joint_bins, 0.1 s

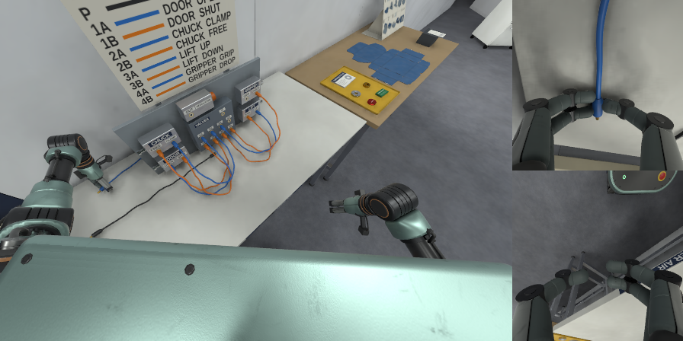R joints -25 39 139 30 -92 -63, 329 -299 65, 24 1 -97, -3 100 0, 22, tips 0 -20 129, 12 19 130, -12 19 130. L joints 19 49 54 34 -92 36, 386 664 1, -21 12 -97, -47 -88 0, 8, tips 0 13 128, 12 -11 129, -12 -12 130. Torso joints 745. Base. Camera 119 4 670, 50 3 -86, 6 -100 0

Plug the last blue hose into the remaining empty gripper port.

128 128 128 128 128 128 45 128 128 128 128 128 128 128 128 128 125 131 134 132 125 130 0 128 128 128 128 129 128 128 128 128 128 128 128 128
